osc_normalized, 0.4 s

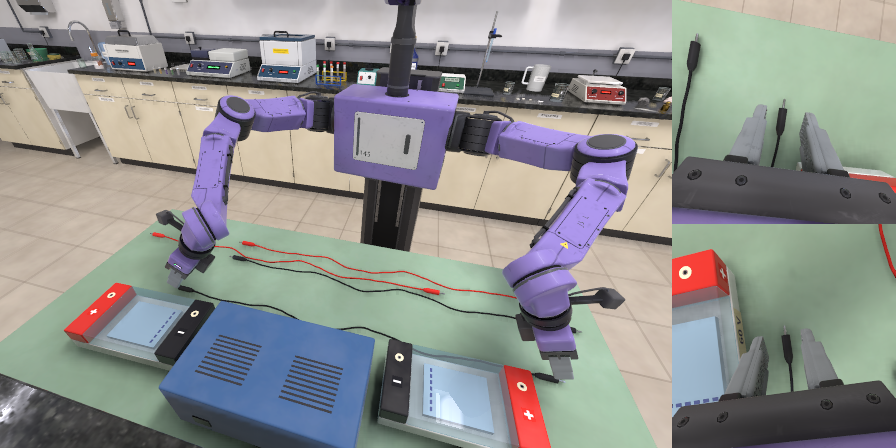R 641 -347 59, 7 -56 -83, -99 -12 0, 38. L 553 446 66, -5 48 -87, 100 9 -1, 38. Base. Camera 974 178 583, -75 -29 -59, -37 93 1

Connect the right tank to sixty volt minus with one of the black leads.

[-0.004, 0.002, -0.003, 0.000, 0.000, 0.000, 0.20, -0.001, 0.001, -0.015, 0.000, 0.000, 0.000, 0.19, 0.000, 0.000, 0.000]
